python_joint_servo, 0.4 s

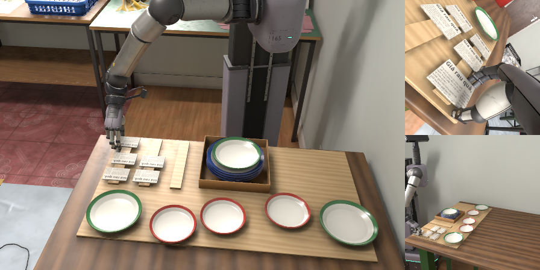R joints 118 48 -53 94 -72 55 41, 259 -559 24, 0 0 -100, 97 -26 0, 49, tips 13 8 105, 20 70 105, 5 70 105, -8 34 55. Torso joints 743. Base. Camera 1228 -450 796, -77 13 -62, 16 99 1
arm.servo_j([2.063, 0.839, -0.925, 1.643, -1.261, 0.955, 0.712])
arm.gripper.move(0.049)
arm.move_thumb(0.013, 0.008, 0.105)
arm.move_index(0.020, 0.070, 0.105)
arm.move_middle(0.005, 0.070, 0.105)
arm.move_ring(-0.008, 0.034, 0.055)
torso.move(0.743)
base.move(0.000, 0.000, 0.000)

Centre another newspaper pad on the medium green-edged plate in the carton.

arm.servo_j([2.071, 0.831, -0.937, 1.647, -1.265, 0.959, 0.721])
arm.gripper.move(0.033)
arm.move_thumb(0.013, 0.011, 0.105)
arm.move_index(0.020, 0.068, 0.105)
arm.move_middle(0.005, 0.067, 0.105)
arm.move_ring(-0.008, 0.034, 0.053)
